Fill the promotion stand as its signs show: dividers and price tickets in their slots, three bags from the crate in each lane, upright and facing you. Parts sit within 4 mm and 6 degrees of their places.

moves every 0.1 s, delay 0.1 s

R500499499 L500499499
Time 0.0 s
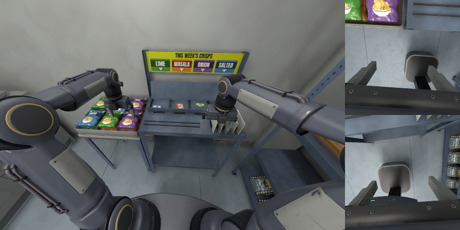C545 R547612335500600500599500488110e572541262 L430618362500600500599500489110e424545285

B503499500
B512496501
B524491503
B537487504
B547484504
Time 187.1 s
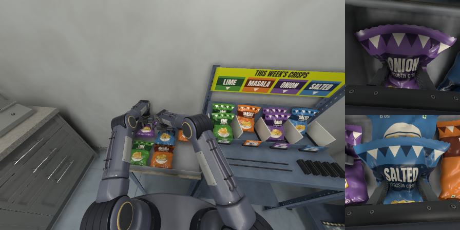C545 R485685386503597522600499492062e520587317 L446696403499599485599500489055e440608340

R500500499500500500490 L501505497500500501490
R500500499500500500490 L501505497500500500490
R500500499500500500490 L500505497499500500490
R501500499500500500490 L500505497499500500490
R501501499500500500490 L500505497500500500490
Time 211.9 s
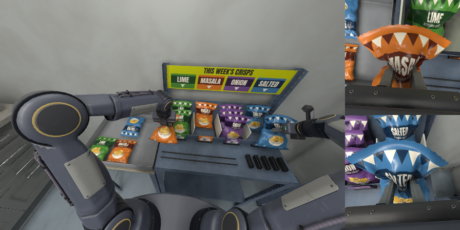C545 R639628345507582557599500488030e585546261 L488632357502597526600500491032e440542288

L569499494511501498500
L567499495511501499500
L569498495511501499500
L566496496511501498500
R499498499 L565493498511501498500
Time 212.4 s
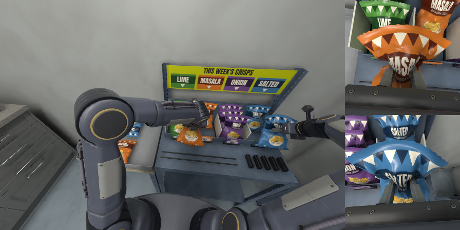C545 R639628344507582557599500488030e585546261 L528631354505589546599500489032e463544290

L556492500509501499500
L544493502507500499500
L526495502505500499500
L511496500
hold
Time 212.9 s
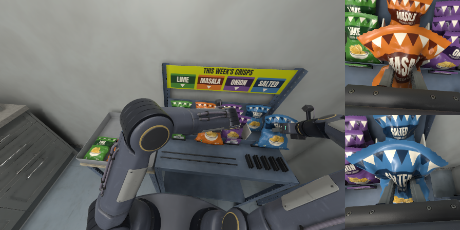C545 R639628344507582557599500488030e585546261 L552628355506582557599500489032e483550289

L498499499
hold
hold
hold
L498500499
hold
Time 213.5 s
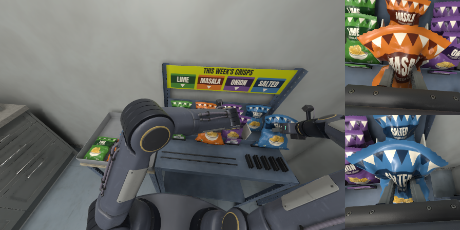C545 R639628345507582557599500488030e585546261 L552628355506582557599500489032e483550289

hold
hold
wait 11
R499498511506500499500 L499487499506500499500
R501497524514500499500 L499476502512500499500
R502497535521500498500 L500475512518500498500
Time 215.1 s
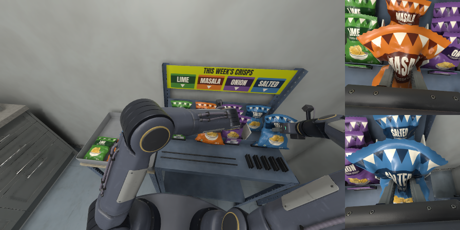C545 R639628346507580559599500489030e585546261 L552627355507580559599500489032e483549287

R504496543526500497500 L501482525522500498500
R504496545527500497500 L503495537523500498500
R504497544527500497500 L505506547523500497500e535519497
R504503537524501497500 L505515550523500497500e542528501
R503513528519501498500 L504520548522501498500e546536502
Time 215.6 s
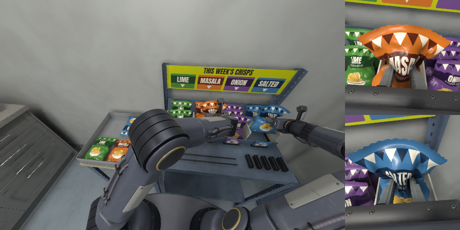C545 R641627368509549587599500489030e597554265 L553621370509554584599500489032e492552281

R502524517512500498500 L503525536517501498500e542538502
R500534508506500499500 L501532523510500498500e535536504
R500535505 L500535511505500499500
R499529507 L499536504
R499521510 L499532504
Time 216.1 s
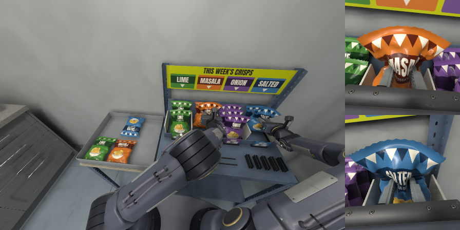C545 R643641377511531594599500489030e609568272 L555636386511531594599500488031e510569282

R499515510 L499523508
R500511508 L499515511
R499509504 L500511510
R498506498502500500500 L500509506
R498502491506500499540 L499508502
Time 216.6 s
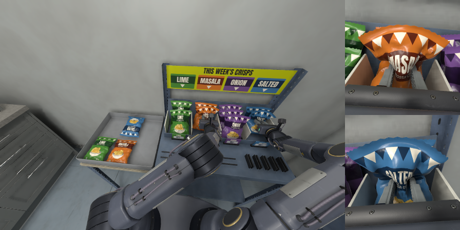C545 R643649381511531595599500489031e612574277 L556647391511531594599500488032e515578286

R498500487508500499540 L498505496503500500500
R497499488508500499540 L498501490508500499540
R497498490506500499540 L498498487511500499540
R497498493503500500540 L498497487510500499540
R498498495500500500540 L497496490507500499540
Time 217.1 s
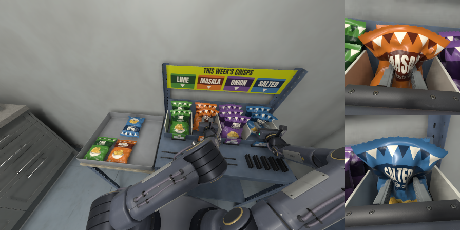C545 R643649376512520597599500488051e614576275 L556650388511522597599500488032e519582283

R498498497500500500540 L498498492503500499540
R499499498500500500540 L499498495501500499540
L499498497500500500539
hold
R499498499
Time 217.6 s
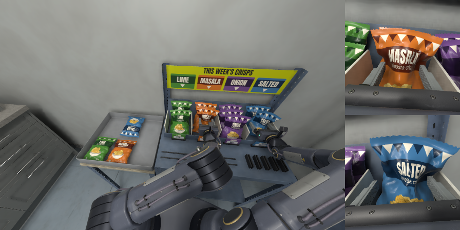C545 R642649375511519597599500488110e614576274 L555649385512516598599500488076e520583280

hold
hold
hold
hold
hold
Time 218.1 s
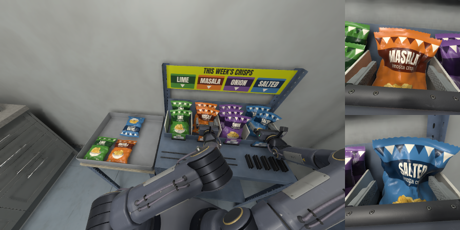C545 R643649375511519597599500488110e614576274 L555649385512517598599500488109e520583279

hold
R498498499
hold
hold
hold
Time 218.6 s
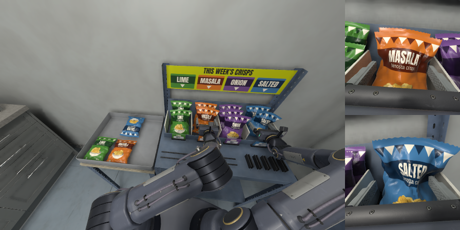C545 R642649375511519597599500488110e614576274 L555649385512517598599500488109e520583280

R499498494e503501495 L498499494
R498497487 L498498487
R497495476499500500500 L497496476499500500500
R495493468497500500500 L496493468497500500500
R494491461493500500500 L495490462493500500500e490474476
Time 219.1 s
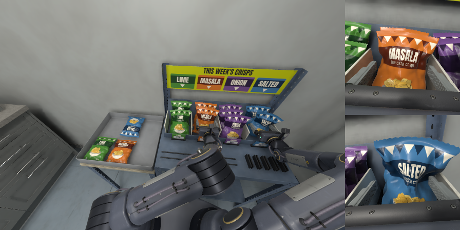C545 R642648370512520597599500488110e614573270 L554648380512517598599500488109e520581276

R494488460488499501500 L494488460488500501500
R494483467481499503500 L494485466482499502500
R495480475476499503500 L495482475477499503500
R497479483476500502500 L497481484476500503500
R499480487478500502500e467476499 L498481489478500502500
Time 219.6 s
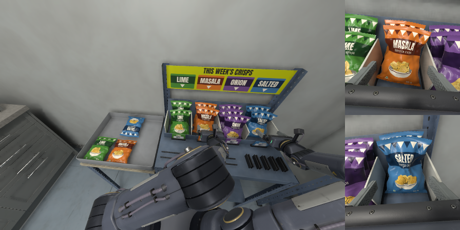C545 R639641353509545589599501489110e601556260 L552642363510541591599500489109e508562270

R498480489479500502500e467480507 L498481490478500502500
R493480488478500502500e469484508 L496482489478500502500
R489480485477501502500e474487504 L492481488477500502500
R476485483479501502500e479488495 L480488489478500503500
R461491481481501502500 L465497492480501502500
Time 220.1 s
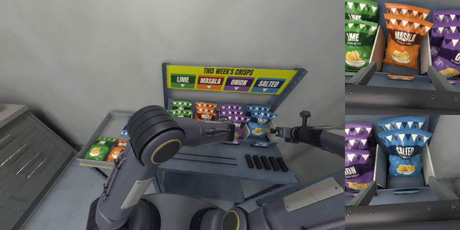C545 R637631346507575565599500489110e585546260 L551632357508574567599500489109e486550285

R445498480484500502500 L449508496484501502500
R436501480487500502500 L438516498488500501500
R432503480488500501500 L434519499490500501500
R432503480488500501500 L434520499490500501500
R432503481488500501500 L433520499489500502500
